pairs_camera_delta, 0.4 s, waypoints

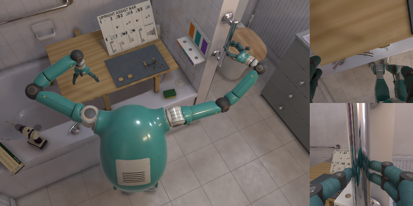R 442 -346 1587, -70 -63 34, 72 -59 37, 24, tips 0 -21 145, 12 20 146, -12 20 146. L -440 -141 1671, -1 52 85, 100 -5 5, 126, tips 0 75 145, 12 -74 147, -12 -74 147. Base. Camera 2329, 2 -53 -85

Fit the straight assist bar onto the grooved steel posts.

R: position x=-1 y=+0 z=+0 rotation rx=+0.2 ry=-0.1 rz=+0.0 grip=+8 thumb thumb_x=+0 thumb_y=-5 thumb_z=+1 index index_x=+0 index_y=+4 index_z=+0 middle middle_x=+0 middle_y=+4 middle_z=+0 | L: position x=+0 y=+0 z=+0 | base forward=+0 left=+0 turn_left=+0.0
